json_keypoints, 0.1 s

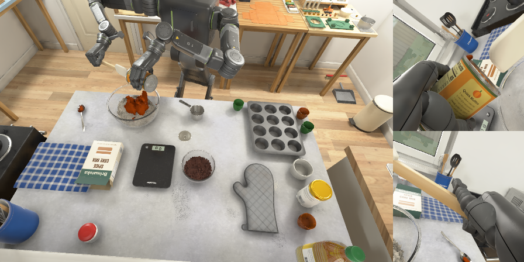R 470 -289 214, 51 24 -82, 86 -15 49, 0, tips 65 98 76, 23 44 58, 5 45 53, -13 42 47, -28 38 45. L 533 -1 284, 33 6 -94, -87 41 -28, 58, tips 18 -10 124, 20 -84 124, 4 -81 126, -12 -82 121, -27 -86 109. Base. Camera 1067 416 865, -55 -17 -82, -35 94 4
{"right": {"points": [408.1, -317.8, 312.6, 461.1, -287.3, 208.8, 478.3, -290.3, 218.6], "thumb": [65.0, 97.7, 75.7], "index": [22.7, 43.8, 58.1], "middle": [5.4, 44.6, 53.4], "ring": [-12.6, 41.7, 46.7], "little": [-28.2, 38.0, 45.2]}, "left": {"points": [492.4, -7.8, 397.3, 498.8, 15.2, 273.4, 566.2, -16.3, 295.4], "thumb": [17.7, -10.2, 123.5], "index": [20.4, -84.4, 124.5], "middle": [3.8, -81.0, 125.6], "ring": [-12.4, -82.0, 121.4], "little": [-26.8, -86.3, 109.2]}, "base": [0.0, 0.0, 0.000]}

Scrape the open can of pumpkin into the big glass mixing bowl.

{"right": {"points": [413.2, -320.8, 315.7, 456.0, -285.6, 208.7, 474.1, -288.7, 216.8], "thumb": [64.3, 95.2, 79.4], "index": [23.3, 45.1, 56.5], "middle": [5.5, 46.7, 53.2], "ring": [-12.5, 43.2, 46.7], "little": [-28.1, 37.9, 45.0]}, "left": {"points": [487.2, -6.5, 395.8, 507.7, 12.2, 274.9, 560.8, -13.6, 296.3], "thumb": [18.9, -50.2, 114.5], "index": [20.0, -60.9, 122.4], "middle": [3.8, -69.7, 123.4], "ring": [-12.6, -77.7, 120.8], "little": [-26.6, -85.3, 109.4]}}
